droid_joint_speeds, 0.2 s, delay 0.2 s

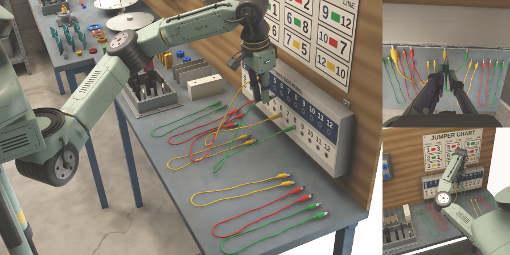R joints -34 110 74 78 -103 -104 -45, 793 -78 192, 12 -1 -99, -6 -100 1, 11. Torso joints 606. Base. Camera 177 -955 829, 34 75 -56, 88 -46 -9

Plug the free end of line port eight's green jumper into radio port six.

[0.01, 0.00, 0.00, -0.01, 0.00, 0.00, 0.00, 1.00, 0.000, 0.000, 0.000, 0.00]
